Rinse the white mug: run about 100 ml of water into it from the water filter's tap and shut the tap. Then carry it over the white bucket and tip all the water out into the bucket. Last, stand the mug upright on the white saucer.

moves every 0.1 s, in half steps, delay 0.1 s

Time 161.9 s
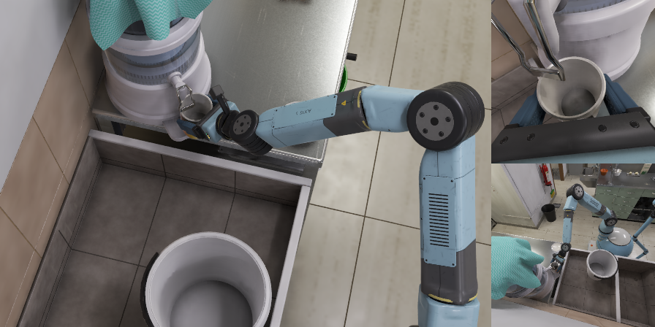C566 R469894459439558554566500575081e592794405

R479502490
R493506496
hold
hold
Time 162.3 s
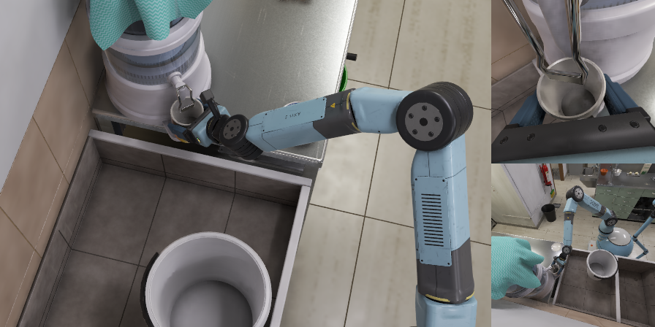C566 R466895458439557554566500575081e590796405

R499500499500502500512
hold
hold
hold
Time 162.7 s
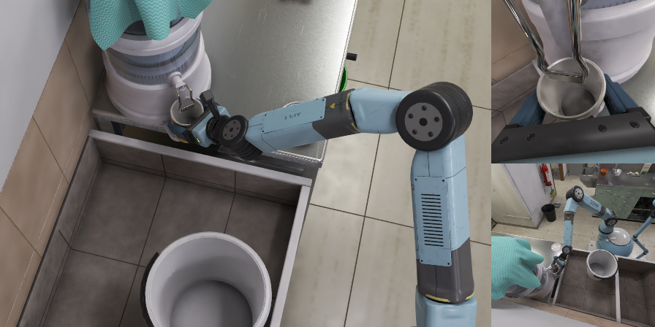C566 R466895458439557555567500574091e589796405

R501498499
hold
R500494500501500501500
R500480500506504506500
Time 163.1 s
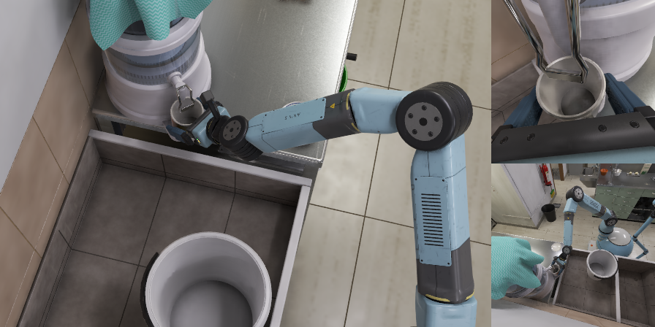C566 R466895458439557555567500574093e590796406

R500466500511508511500
R500456503514514514500
R500456506514518514500
R497460506513522513500
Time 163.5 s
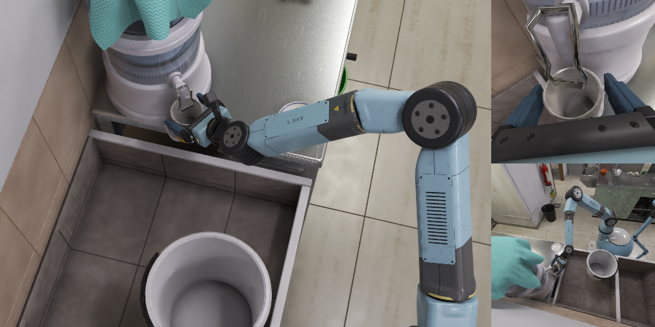C566 R466887459440546565573500568093e592797407

R497468508511524508500
R496472507510524507500e473504499
R497472508510524507500
R500478508508522506500
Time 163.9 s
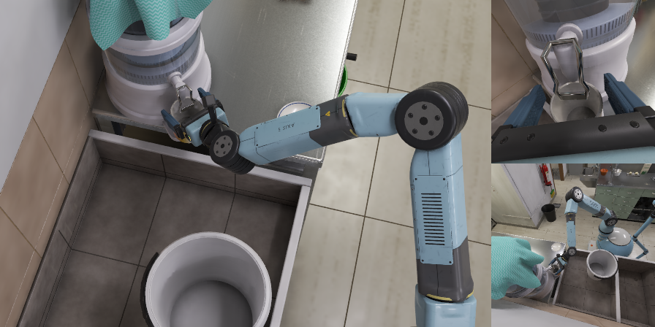C566 R465882461450538578584500554093e587798407

R499480504507518504500
R500488503504510501500
hold
hold
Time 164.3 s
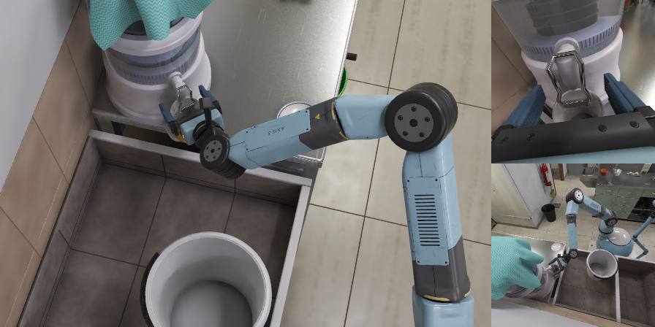C566 R465879462456535583588500547093e584797406

hold
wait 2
R499498499500500500460
R499498499500500500460
R500496500500500500460
